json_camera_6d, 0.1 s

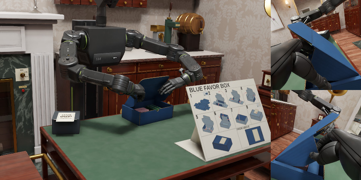R 2 37 1506, -3 65 76, 82 -42 39, 0, tips 15 36 103, 17 46 105, 3 44 104, -10 38 101, -23 42 91. L 158 13 1633, -59 75 30, 62 18 77, 81, tips 13 11 103, 17 -89 104, 3 -89 105, -11 -90 102, -23 -87 86. Base. Camera 556, 4 -97 -26
{"right": {"position": [0.002, 0.037, 1.506], "rotation": [-0.578, -0.633, 0.515, 0.816, -0.425, 0.393], "gripper": 0.000, "thumb": [0.015, 0.036, 0.103], "index": [0.017, 0.046, 0.105], "middle": [0.003, 0.044, 0.104], "ring": [-0.010, 0.038, 0.101], "little": [-0.023, 0.042, 0.091]}, "left": {"position": [0.158, 0.013, 1.633], "rotation": [-0.523, -0.638, 0.565, 0.615, 0.177, 0.768], "gripper": 0.081, "thumb": [0.013, 0.011, 0.103], "index": [0.017, -0.089, 0.104], "middle": [0.003, -0.089, 0.105], "ring": [-0.011, -0.090, 0.102], "little": [-0.023, -0.087, 0.086]}, "base": [0.000, 0.000, 0.000]}

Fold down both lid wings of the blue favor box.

{"right": {"position": [0.002, 0.039, 1.506], "rotation": [-0.573, -0.634, 0.520, 0.819, -0.420, 0.390], "gripper": 0.000, "thumb": [0.008, 0.055, 0.094], "index": [0.016, 0.032, 0.098], "middle": [0.004, 0.029, 0.094], "ring": [-0.009, 0.035, 0.100], "little": [-0.023, 0.042, 0.091]}, "left": {"position": [0.159, 0.012, 1.633], "rotation": [-0.522, -0.639, 0.565, 0.615, 0.178, 0.768], "gripper": 0.081, "thumb": [0.013, 0.010, 0.103], "index": [0.017, -0.088, 0.104], "middle": [0.003, -0.089, 0.105], "ring": [-0.011, -0.090, 0.102], "little": [-0.023, -0.087, 0.086]}, "base": [0.000, 0.000, 0.000]}
